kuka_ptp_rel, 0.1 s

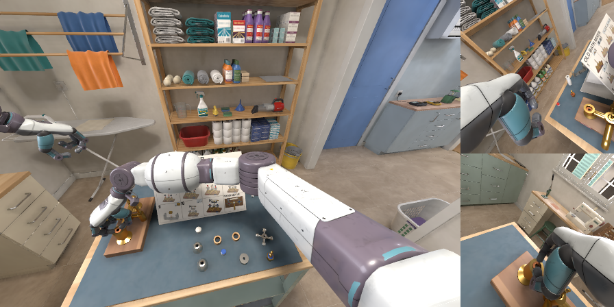R joints 80 -1 -91 78 94 -55 -38, 514 363 106, 0 0 -100, -35 94 0, 5, tips 25 39 134, 27 74 136, 9 56 78. L joints 76 68 -53 85 93 -70 -20, 720 504 341, -1 0 -100, -84 54 1, 3, tips 25 -41 133, 27 -75 136, 9 -54 93. Torso joints 559. Base. Camera 127 -16 705, 79 -15 -59, -18 -98 0

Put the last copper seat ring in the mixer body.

R: PTP_REL {A1 -0.04, A2 -0.01, A3 0.00, A4 -0.05, A5 -0.01, A6 0.01, A7 -0.05}
R: GRIP(0.0)
L: GRIP(3.3)
